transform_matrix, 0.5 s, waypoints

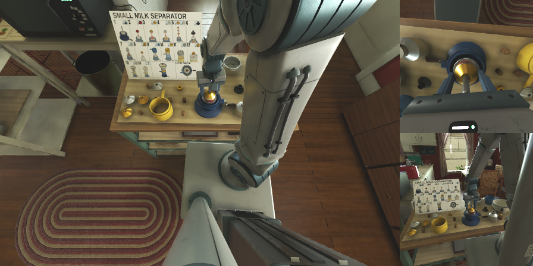R 395 131 128, 0 0 -100, -21 98 0, 57. Base. Head 3 69. Camera -21 153 678, 36 2 -93, 5 -100 0
matrix: -0.978 -0.207 -0.001 0.395 -0.207 0.978 -0.005 0.131 0.002 -0.004 -1.000 0.128; gripper: 0.057
base: 0.000 0.000 0.000
head: 0.053 1.201

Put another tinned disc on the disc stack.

matrix: -0.980 -0.199 -0.003 0.395 -0.199 0.980 -0.004 0.131 0.004 -0.004 -1.000 0.134; gripper: 0.069
